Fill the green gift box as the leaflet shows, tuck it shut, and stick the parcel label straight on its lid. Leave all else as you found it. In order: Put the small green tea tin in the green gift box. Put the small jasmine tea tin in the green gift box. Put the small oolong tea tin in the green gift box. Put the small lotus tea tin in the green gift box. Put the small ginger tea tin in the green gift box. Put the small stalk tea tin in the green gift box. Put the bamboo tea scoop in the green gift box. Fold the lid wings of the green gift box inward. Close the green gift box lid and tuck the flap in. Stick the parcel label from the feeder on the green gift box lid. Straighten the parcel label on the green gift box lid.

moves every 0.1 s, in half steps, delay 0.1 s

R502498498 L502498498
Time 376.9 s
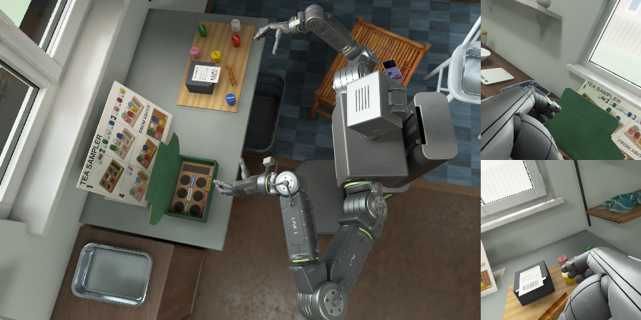C572 R500760454438552442432500573081t513490603i518589604m503590605r489590602l476588586e599787445 L470722316445548568576496564081t513510603i518411604m503411605r489410602l476412586e528709229

hold
Li501500500r500509501l500502501
Lm501500500r500536496l502520506
Li502500500m502500500r502554473l505545497
Lr502545457l506552474
Lr502522461l504534460
Lr501504479l502512467
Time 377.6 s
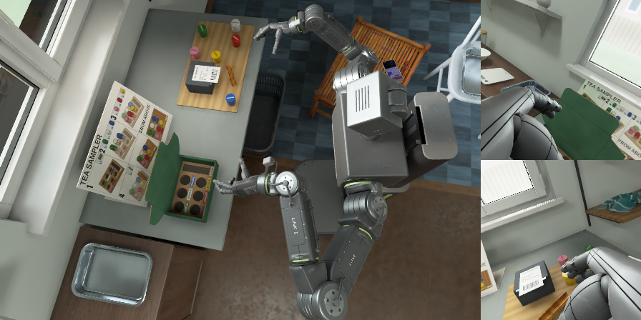C572 R500760454438552442432500573081t513490603i518589604m503590605r489590602l476588586e599787445 L470722316445548568576496564081t513510603i520411604m505411605r491467564l482468566e528709229

Ll500501487
Ll501500498
L502500498r500500498l500500498
L500502500500502502500l501500498
L494508499500502504500l500500499
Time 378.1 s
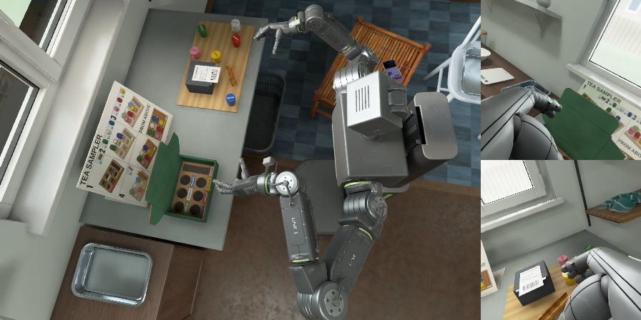C572 R500760454438552442432500573081t513490603i518589604m503590605r489590602l476588586e599787445 L470722316445548568577496564081t513511603i520411604m505411605r492467557l482468551e528709229

L486512501497504508500r500500499l500499499e486526499
L480518500495506510500e482538496
L474526497495508514500e483552492
L470534495492508517500r500499499e483562490
L467540492490508519500e483572492
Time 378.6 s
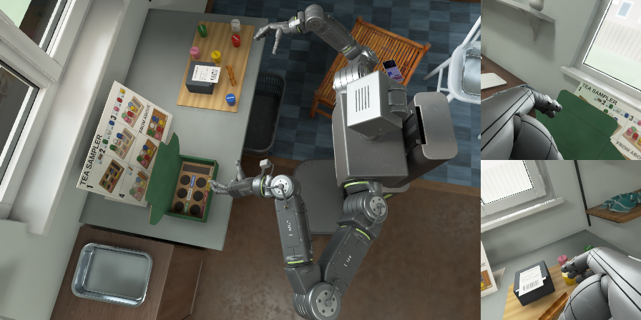C572 R500760454438552442432500573081t513490603i518589604m503590605r489590602l476588586e599787445 L464727316444546569580506560081t513511603i520411604m505411605r492466556l482467550e525718228

L465548488488508523500e489580491
L465556484485506525500e495588487
Re500500500 L470564479481504526500e503594486
Re500498500 L475572473477502528500e513598487
L481578466473500529500e526598483
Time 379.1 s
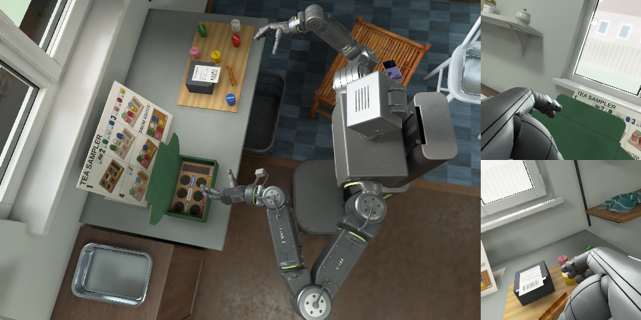C572 R500760454438552442431500573081t513490603i518589604m503590605r489590602l476588586e599787445 L456741312439545565579530554081t513511603i520411604m505411605r492466555l482467550e524737225

L490584463469498529500e534592485
L498586460465498530500e546590485
L506590458459496530500e552584485
L517590457455496527500e560576486
L526590461451496525500e564564487
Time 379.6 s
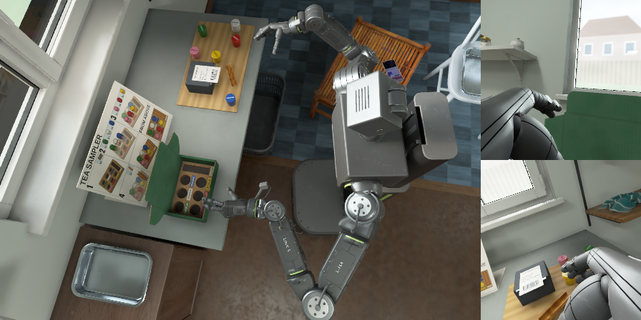C572 R500760454438552442431500573081t513490603i518589604m503590605r489590602l476588586e599787445 L456760302428548550568561541081t513511603i520411604m505411605r492466555l482467550e534756222

L534586463451496523500e564552489
L542582468450498521500e564542489
L545574473450500519500e562532488
L547568477452502517500e559524490
L546558483456502516500e553516492
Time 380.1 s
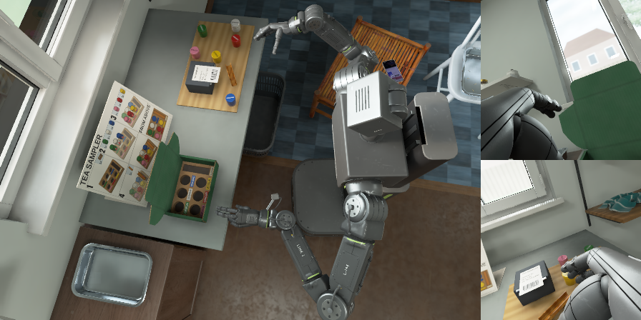C572 R500760454438552442431500573081t513490603i518589604m503590605r489590602l476588586e599787446 L464776296420551532558580517081t513511603i520411604m505411605r492466555l482467550e548765219

L544550486460504514500e547512493
L539542490467504511500e539506494
L533534493473504507500e531504495
L525524495479502506500e523502496
L516514498485502505500
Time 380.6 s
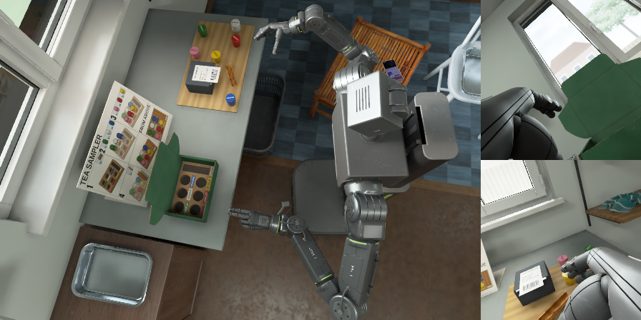C572 R501760454438552442431500573081t513490603i518589604m503590605r489590602l476588586e599786445 L472785293417551521551586495081t513511603i520411604m505411605r492466555l482467550e557767218

hold
L504502500
hold
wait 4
L502498498
hold
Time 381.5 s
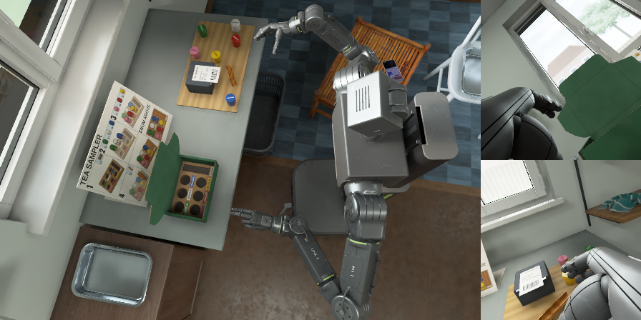C572 R501760454438552442432500573081t513490603i518589604m503590605r489590602l476588586e599786445 L473786293416551520551586491081t513511603i520411604m505411605r492466555l482467550e557767218

hold
hold
R472512483514498505500 L473508489491496491500t500495501i500508501m500505500
R443522466527494513500 L442514480482490484500t500490501i500513501m500511500
R427530452538492518500 L420512476476486479500t500489501i500514501m500512500
R429530448540490520500 L418500479474484477500t500489500i500504500m500511500
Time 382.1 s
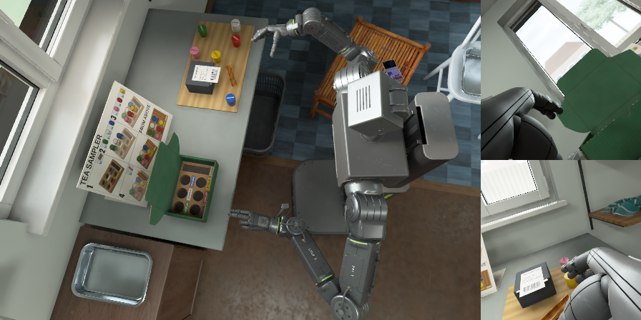C572 R493763450436556447430487570081t513490603i518589604m503590605r489590602l476588586e596788445 L465788290420559511557581487068t513502605i520423605m505420605r492466555l482467550e554768219

R437528445540490522500 L423480486474484477500t500495500i500503500m500505500
R444528444538490524500 L430458495474486477500i500500499m500501500
R450526440538490524500 L441434504474488479500t500491500i500506500m500504500r500500499l500500499
R454526439538488524500 L453418511476488481500t500498500i500501500m500502500r499500500l500501500e419480526
R461526436538488524500 L473436511483492486500t500494500i500503500m500504500r500500499l500501500
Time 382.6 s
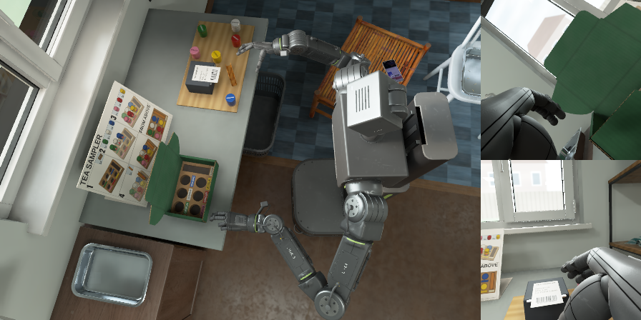C572 R479770438430559459430456556081t513490603i518589604m503590605r489590602l476588586e591794442 L450779288431571491571567480052t513492605i520428605m505427605r492466555l482467549e539768224

R467526432536488524500 Lt500503500i500498500m500499500r500500501l500500501
R474526427536488524500 L500488502i500499500m500499500
R478526421538488522500
R484526418538488522500
R489526416538488522500
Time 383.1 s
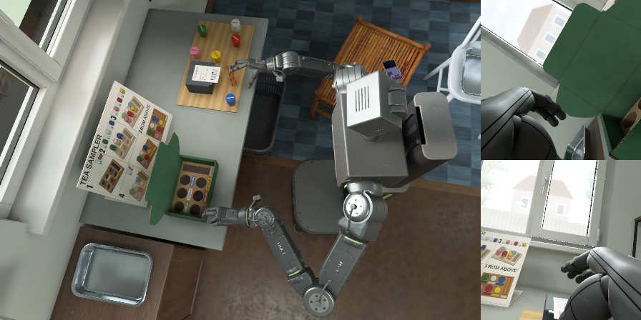C572 R473776422423556469436431534081t513490603i518589604m503590605r489590602l476588586e588800434 L448775289433573487574564479056t513495605i520427605m505426605r492466556l482467550e535766226

R495528411538488520500
R502530408538488518500
R508530402538488518500
R514532401539490516500
R518530409535492514500
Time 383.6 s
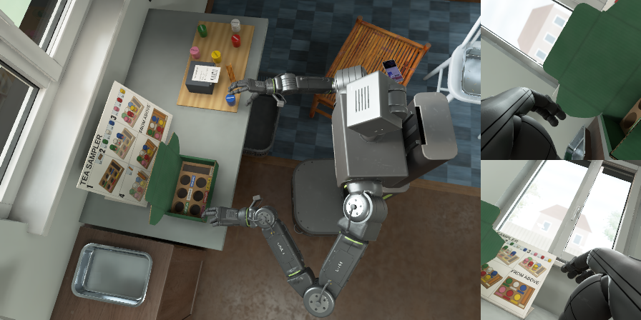C572 R472782404418553478444417509081t513490603i518589604m503590605r489590602l476588586e590805424 L448775289433573487574564479056t513495605i520427605m505426605r492466556l482467550e535766226

R518526425527494509500
R513516453517496506500
hold
R505502494
hold
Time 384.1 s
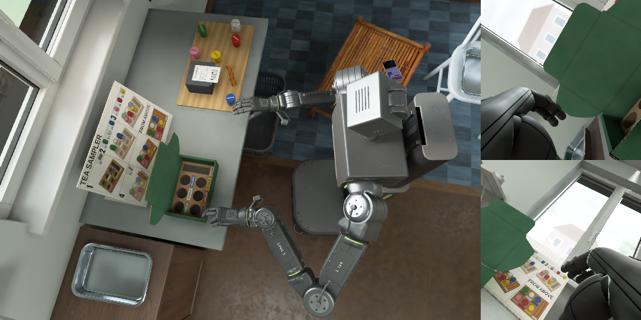C572 R475786392415551484450414493081t513490603i518589604m503590605r489590602l476588586e592807418 L448775289433573487574564479056t513495605i520427605m505426605r492466556l482467550e535766226

hold
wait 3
R504500502
hold
hold
hold
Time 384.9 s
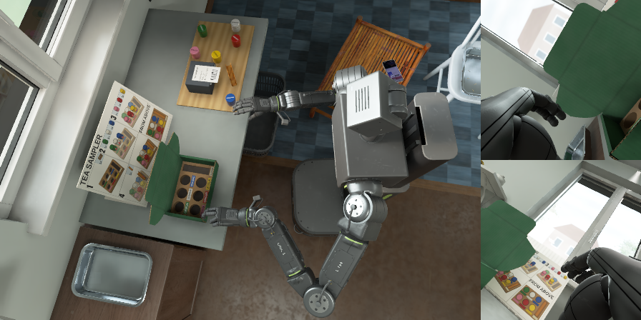C572 R475786392416551483449414493081t513490603i518589604m503590605r489590602l476588586e593807418 L448775289433573487574564479056t513495605i520427605m505426605r492466556l482467550e535766226

hold
B500500497
B501501490
B502502483
B503503476
B504503470
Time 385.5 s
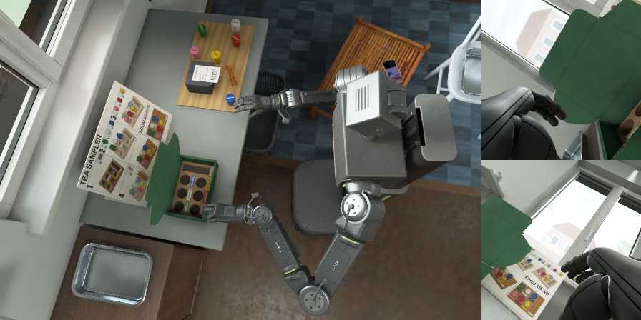C572 R477786396415551487449414496081t513490603i518589604m503590605r489590602l476588586e595807417 L445775295433573490573564475056t513495605i520427605m505426605r492466556l482467550e529766227

B505503463
B506504457
R502498502 B506505451
B507505446
B507506440
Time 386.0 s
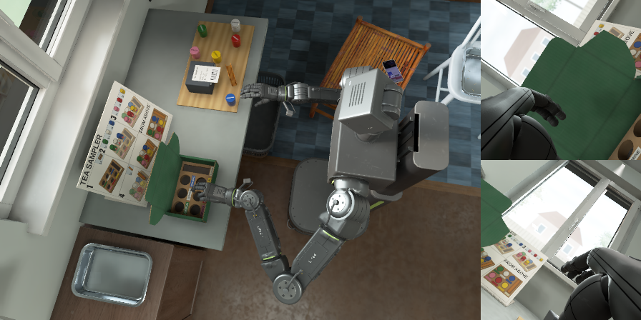C572 R486786414414551504449414505081t513490603i518589604m503590605r489590602l476588586e605807413 L436775320432573503567564462056t513495605i520427605m505426605r492466556l482467550e507766237

B508506435
B509506431
B510507428
B510507424
B510507421
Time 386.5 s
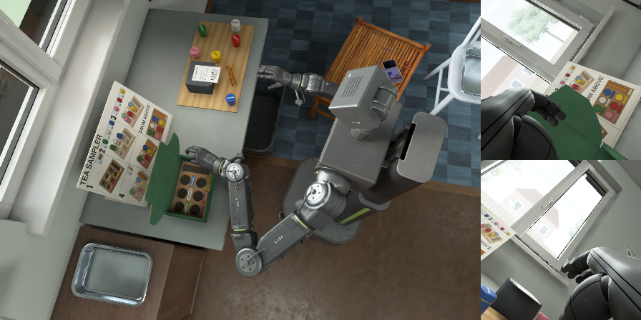C572 R502786433417551524452414517081t513490603i518589604m503590605r489590602l476588586e618807403 L430775355435573519556564447056t513495605i520427605m505426605r492466556l482467550e478766258

B510508419
B510508417
B511508416
B511508415
B511508415
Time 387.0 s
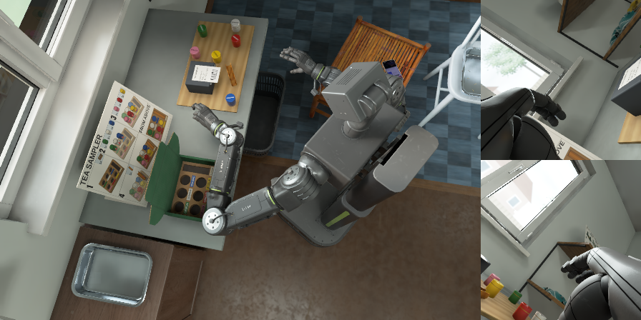C572 R528786451429551549460414531081t513490603i518589604m503590605r489590602l476588586e629807386 L436775399444573539537564432056t513495605i520427605m505426605r492466556l482467550e451766292

B511507416
B511507418
B511508419
B510508421
B509507424
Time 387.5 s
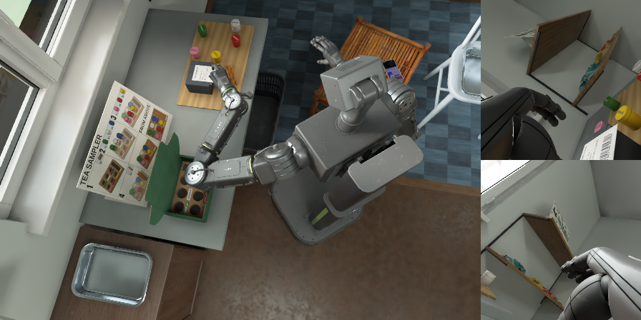C572 R559786461447551568471414542081t513490603i518589604m503590605r489590602l476588586e635807368 L455775439458573554514564424056t513495605i520427605m505426605r492466556l482467550e437766333

B509506428
B509506431
B508506436
B508506441
B507506446
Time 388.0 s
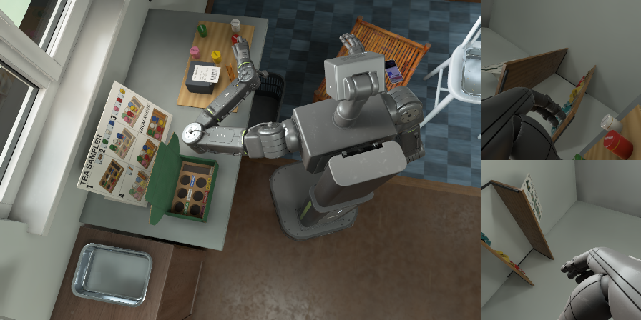C572 R587786461468551580484414548081t513490603i518589604m503590605r489590602l476588586e636807352 L481775467474573563493564423056t513495605i520427605m505426605r492466556l482467550e435766368

B506505451
B505504457
B505503464
B504503470
B503502477
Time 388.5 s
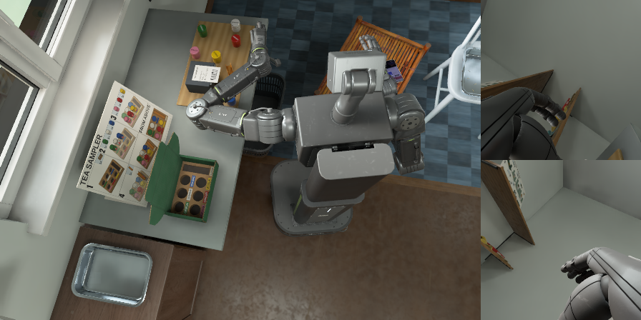C572 R602786457479551583491414550081t513490603i518589604m503590605r489590602l476588586e634807342 L498775479484573566482564425056t513495605i520427605m505426605r492466556l482467550e438766389

B502502484
B501501491
hold
hold
hold
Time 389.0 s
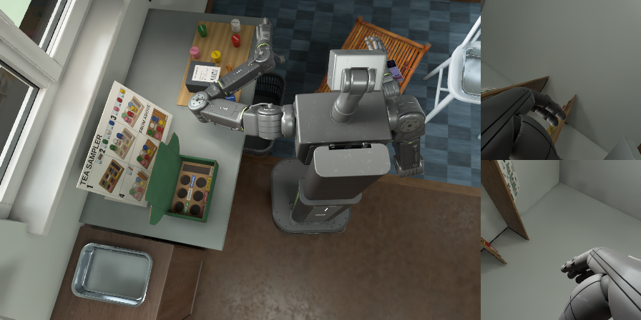C572 R604786457481551584492414550081t513490603i518589604m503590605r489590602l476588586e633807340 L501775481485573567481564426056t513495605i520427605m505426605r492466556l482467550e439766393

hold
L464508520494500503500
L425516540487502507500
L396520553483502510500
L390520555481502510500
L388518555479502512500
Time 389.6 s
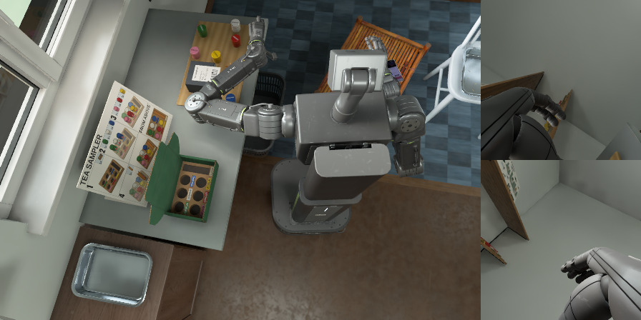C572 R604786457481551584492414550081t513490603i518589604m503590605r489590602l476588586e633807340 L488779488482577561477557421056t513495605i520427605m505426605r492466556l482467550e435760390

L388516555477502512500
L386514552476502514500
L386516550474502513500
L384514548472502515500
L385514546470504515500
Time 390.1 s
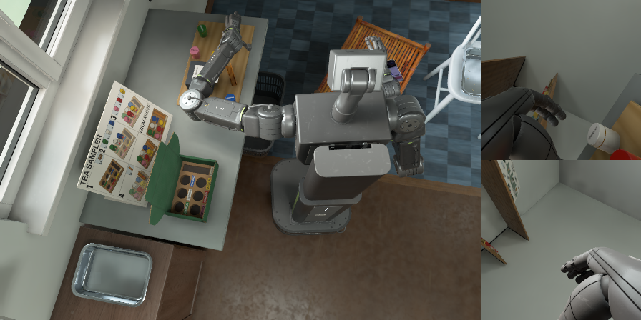C572 R604786457481551584492414550081t513490603i518589604m503590605r489590602l476588586e633807340 L460784500475586544471536412056t513495605i520427605m505426605r492466556l482467550e434754392

L385512544470504517500
L385510542468504517500
L392508537468502517500
L402506530470502517500
L419502522474502515500
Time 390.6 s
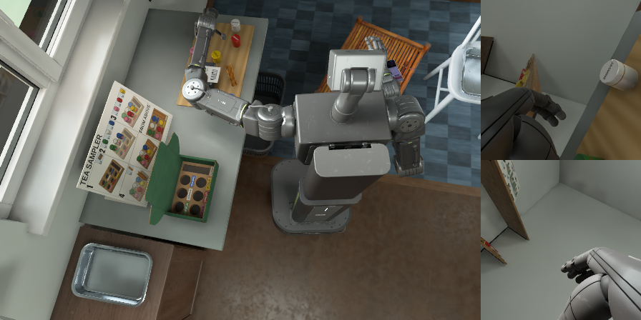C572 R604786457481551584492414550081t513490603i518589604m503590605r489590602l476588586e633807340 L434787509466591523466511407056t513495605i520427605m505426605r492466556l482467550e440751403

L438500514481502512500
L465498506
L486498501495500506500
hold
hold
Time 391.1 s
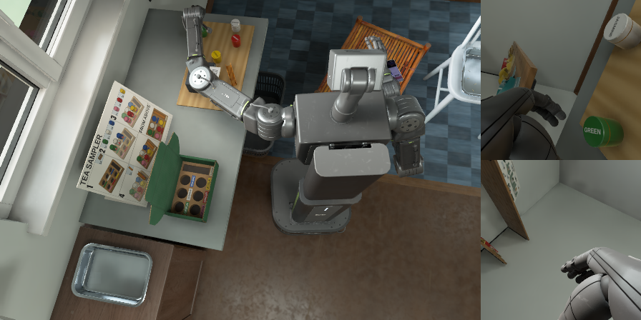C572 R604786457481551584492414550081t513490603i518589604m503590605r489590602l476588586e633807340 L425787511461591515465501406056t513495605i520427605m505426605r492466556l482467550e444749410

hold
hold
hold
L504498498
hold
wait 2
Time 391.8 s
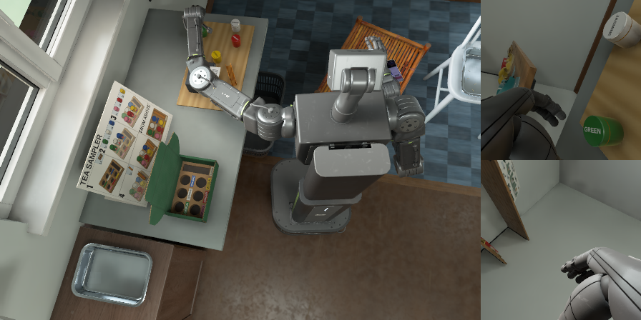C572 R604786457481551584492414550081t513490603i518589604m503590605r489590602l476588586e633807340 L426787511460591515465500406056t513495605i520427605m505426605r492466556l482467550e444749410

L507524509e512502517
L510548519498500500500
L510562521
L507560513
L504548502
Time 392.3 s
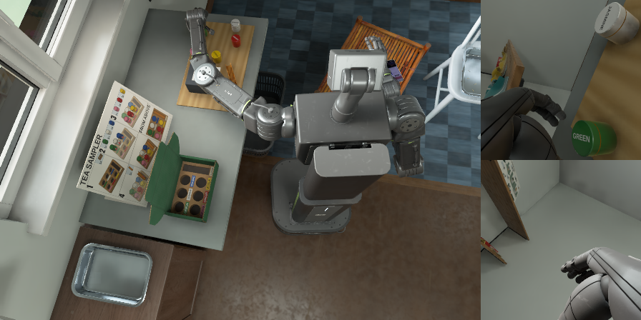C572 R604786457481551584492414551081t513490603i518589604m503590605r489590602l476588586e633807340 L427798514461591514465499406056t513495605i520427605m505426605r492466556l482467550e449752414

L502536498
L502520496
hold
L502500498
hold
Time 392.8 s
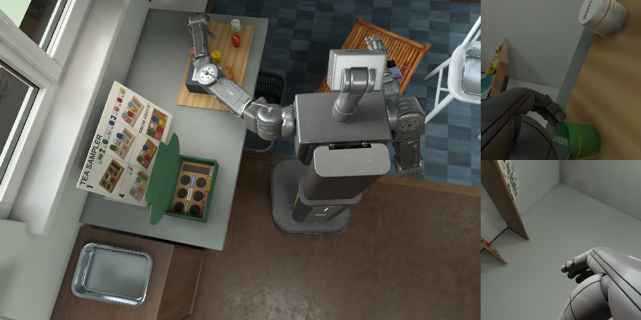C572 R604786457481551584492414550081t513490603i518589604m503590605r489590602l476588586e633807340 L427802514461591514465499406056t513495605i520427605m505426605r492466556l482467550e450754415

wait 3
Lt500495500i500505500m500506500
Lt500489500i500511500m500511500
Lt500488500i500512500m500512500
Lt500497500i500501500m500501500r500500499
Lt500493499i500502499m500502499r500500498l501500498
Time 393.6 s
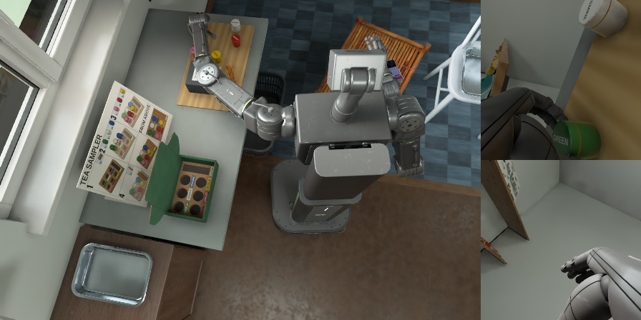C572 R604786457481551584492414550081t513490603i518589604m503590605r489590602l476588586e633807340 L427802514461591514465499406040t513487605i520435606m505435606r492466555l482467550e450754415

Lt501487498i499505499m500505498r500500497
L502490498t501486497i499507499m500507498
L502474498t501486497i499509499m500508498r500500498l501500498
L511458491502500498500r500500498
L531448477506498499500r500500498l500500498
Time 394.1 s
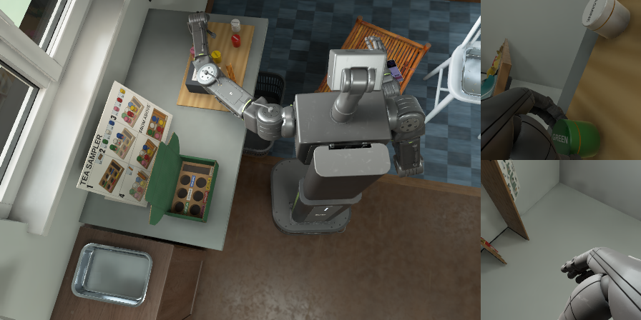C572 R604786457481551584492414550081t513490603i518589604m503590605r489590602l476588586e633807340 L428797514461591515465500406036t513485604i520436605m505436605r492466552l483467547e449753414

L552444461510498497500t500486498r500500498l500500498
L572440447513498495500r500500498l500500498
L585438441515498494500
L591436437513500493500t501485497r500500498l500500498
L593438433513500493500
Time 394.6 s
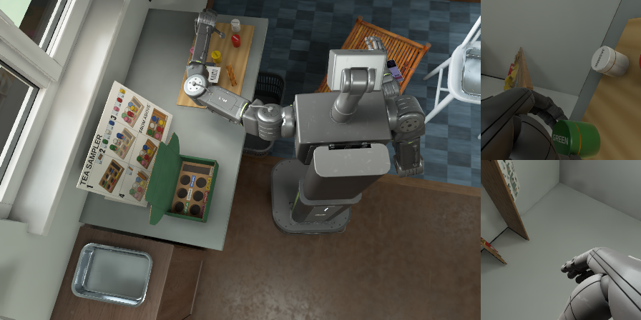C572 R604786457481551584492414550081t513490603i518589604m503590605r489590602l476588586e633807340 L442786504463590523466510406036t512485605i520436605m505437605r492466550l482467545e437750400

L593438433511500493500
L594438431509498495500m500507499r500499499l500499499
L593438433509498495500e485478474
L576448444
L548468465
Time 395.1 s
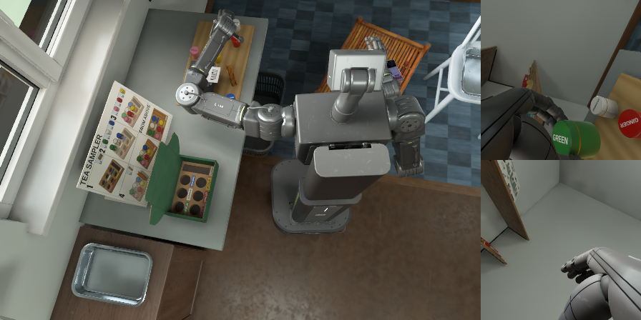C572 R604786457481551584492414550081t513490603i518589604m503590605r489590602l476588586e633807340 L462772490465589530468518407036t513485604i520436605m505437605r492466548l482466543e433746391

Lr499499499l500499499
hold
hold
hold
B499500502
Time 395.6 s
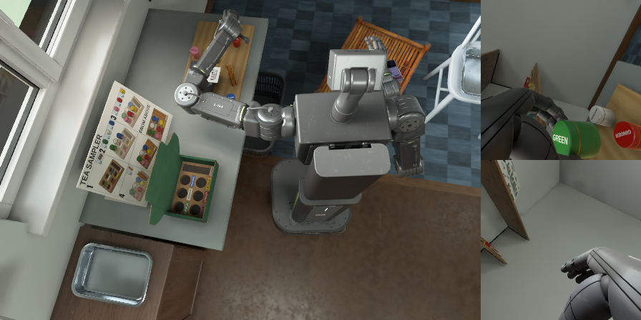C572 R604786457481551584492414550081t513490603i518589604m503590605r489590602l476588586e633807340 L464771489466589529468518407036t513485604i520436605m505437605r491465547l482465543e432745391

B495498509
B490496519
L503496494502500500500 B485493530
B480491540
B475489549
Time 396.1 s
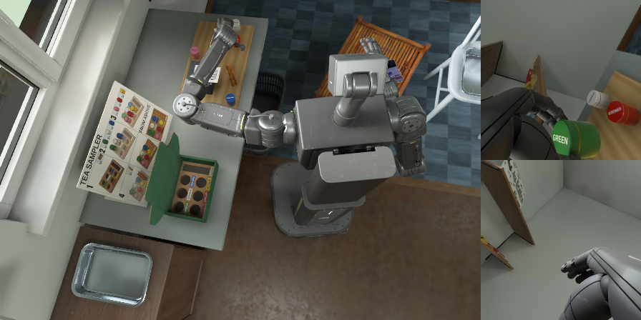C572 R597786454474551582488414550081t513490603i518589604m503590605r489590602l476588586e636807340 L455771474463589527476519405036t513485604i520436605m505437605r491465547l482465543e432745374

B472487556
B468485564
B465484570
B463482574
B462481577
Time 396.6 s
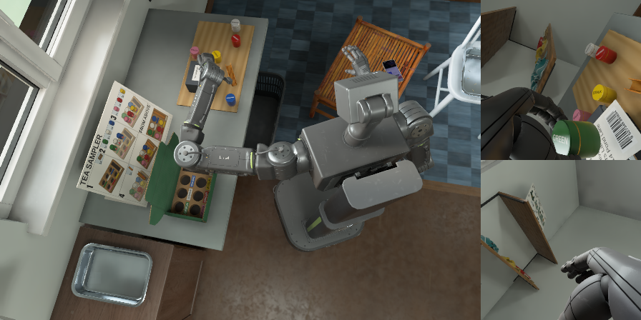C572 R578786444455551573476414545081t513490603i518589604m503590605r489590602l476588586e644807343 L436771429458589517500519402036t513485604i520436605m505437605r491465547l482465543e437745326

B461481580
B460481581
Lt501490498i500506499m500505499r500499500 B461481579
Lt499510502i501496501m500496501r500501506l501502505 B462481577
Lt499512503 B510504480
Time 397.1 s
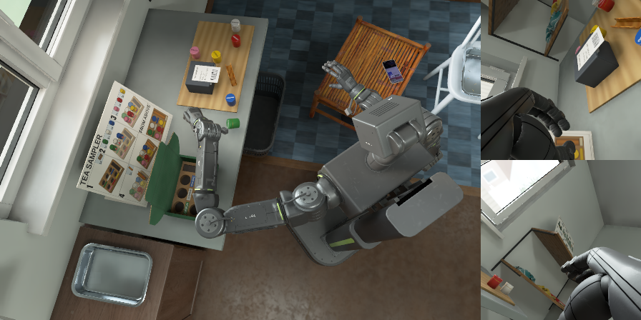C572 R559785424434551556463414535081t513490603i518589604m503590605r489590602l476588586e652807349 L429771366455589503530519407019t513474603i519443605m505443604r491465550l482466545e460745272

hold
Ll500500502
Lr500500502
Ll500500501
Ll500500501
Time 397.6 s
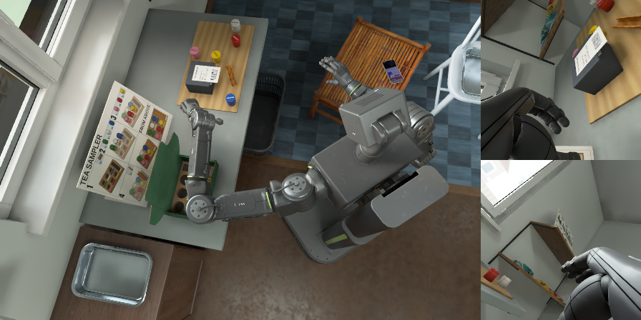C572 R562787435441552562467415540081t513490603i518589604m503590605r489590602l476588586e649806348 L426773392456590508520518404031t513482605i520439605m505439605r491466554l482467548e450745290

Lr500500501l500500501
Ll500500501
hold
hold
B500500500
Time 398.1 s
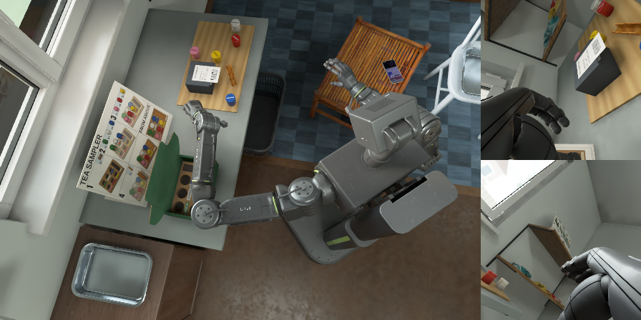C572 R564786433441551562467414539081t513490603i518589604m503590605r489590602l476588586e649807347 L428771389456589508520519404031t513482605i520439605m505439605r491466555l482467549e451745288

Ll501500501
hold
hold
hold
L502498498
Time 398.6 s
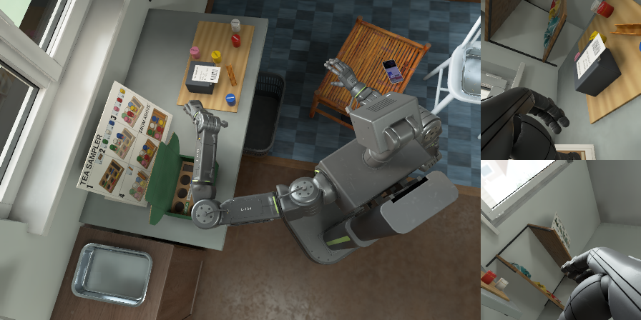C572 R564786432441551562467414539081t513490603i518589604m503590605r489590602l476588586e650807347 L428771389456589508520519404031t513482605i520439605m505439605r491466555l482467550e451745288

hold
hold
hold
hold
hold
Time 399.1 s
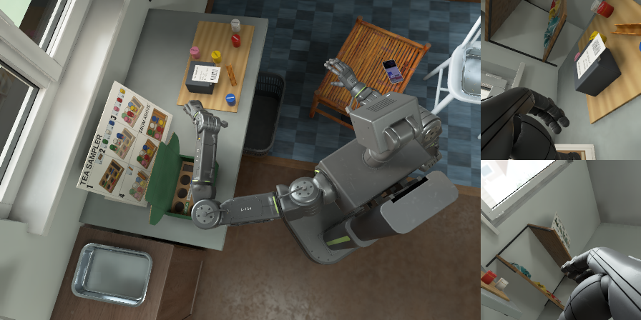C572 R565786432441551563467414539081t513490603i518589604m503590605r489590602l476588586e650807347 L428771389456589508520519404031t513482605i520439605m505439605r491466555l482467550e451745288

hold
hold
L538500484t500501500i500499500m500499500
L572504469t500507500i500493500m500493500
L597506458t500512500i500488500m500488500
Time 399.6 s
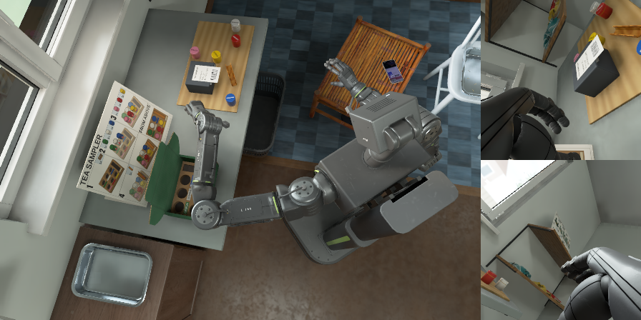C572 R564786432441551562467414539081t513490603i518589604m503590605r489590602l476588586e650807347 L434771387455589508520519404034t512484605i520438605m505437605r491466555l482467550e451745286

L601508454t500511500i500489500m500489500
L597506458
L586508463
L572506469
L557504474
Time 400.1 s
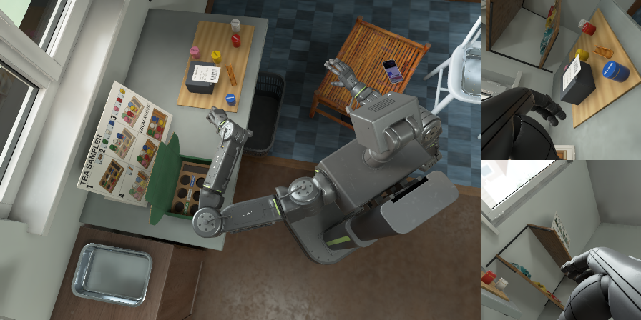C572 R565786432441551562467414539081t513490603i518589604m503590605r489590602l476588586e649807347 L454773378455589509520519404056t512495605i520427605m505427605r491466555l482467550e452744281

L538502484
hold
hold
hold
hold
R502498500495490489500
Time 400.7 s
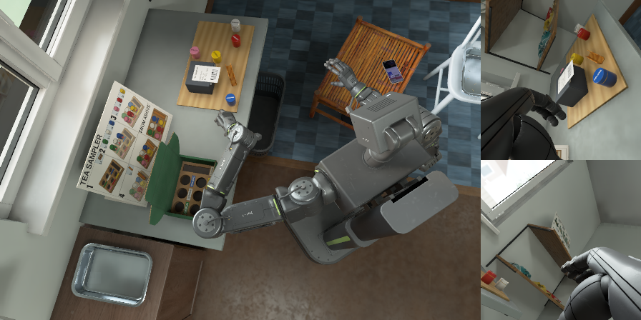C572 R565786432441551562467414539081t513490603i518589604m503590605r489590602l476588586e649807347 L458774376455589508520519404056t512495605i520427605m505427605r491466555l482467550e452745281

R502496500492482477500
R502496502489474471500
R502494502489474469500
R502496502487472468500
R500494502487472467500
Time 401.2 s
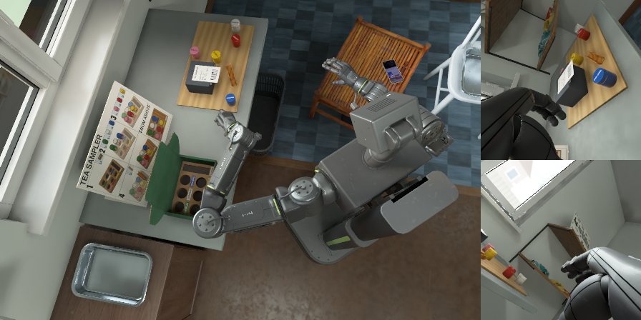C572 R564786432443567548445426538081t513490603i518589604m503590605r489590602l476588586e664796368 L458773376455589508520519404056t512495605i520427605m505427605r491466555l482467550e452745281

R500496502487472467500
R500496502487474467500
R500496500487474468500
R500494500487472468500
R500494502487472468500
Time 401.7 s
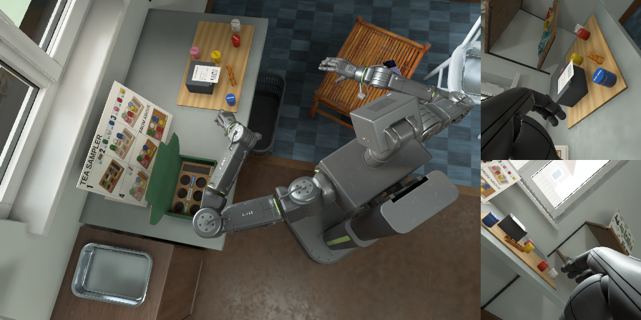C572 R564786432453582532423444531081t513490603i518589604m503590605r489590602l476588586e673772391 L458773376455589508520519404056t512495605i520427605m505427605r491466555l482467550e452745281

R500496504487474467500
R500496504487474467500
R500496502487474468500
R500496500489472469500
R498496500487472468500
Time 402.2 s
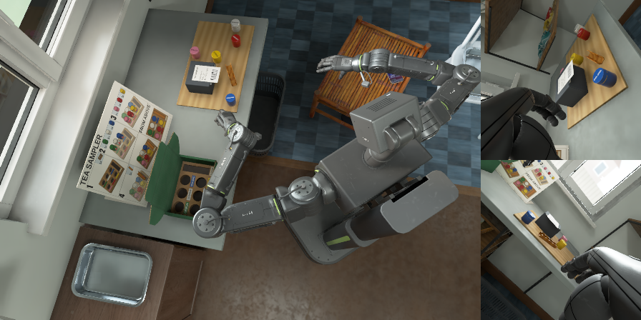C572 R565786433473595514406471516081t513490603i518589604m503590605r489590602l476588586e669762403 L458773376455589508520519404056t512495605i520427605m505427605r491466555l482467550e452745281

R496496500487472468500
R496496500487472468500
R496498500487472468500e439506544
R496498498489474469500e445494543
R496496498492482479500
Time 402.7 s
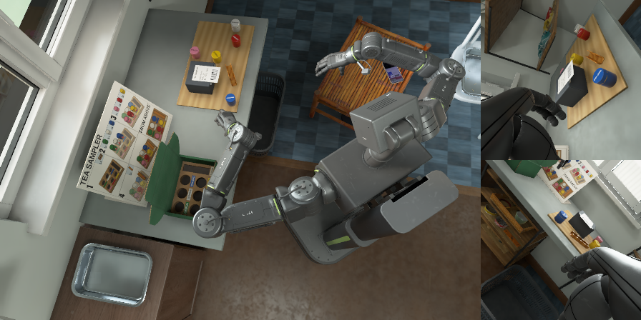C572 R564786433495600501400495497081t513490603i518589604m503590605r489590602l476588586e657764412 L458773376455589508520519404056t512495605i520427605m505427605r491466555l482467550e452745281

hold
hold
hold
hold
B497507503
